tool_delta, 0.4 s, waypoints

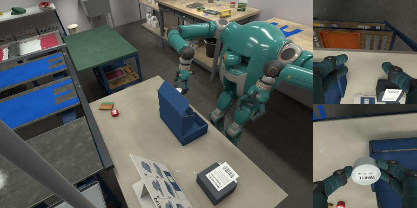R 76 682 813, -20 97 -12, 47 -1 -88, 40, tips 0 -29 145, 12 26 146, -12 31 147. L 385 654 574, -23 96 -13, 49 0 -87, 60, tips 0 39 145, 12 -38 147, -12 -38 146. Base. Camera 817, -6 69 72, 100 9 0

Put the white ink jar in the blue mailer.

R492650502500500501485t500516496i500490498m500484496 L500500500500500500501t500500500i500500500m500500500 B500500500
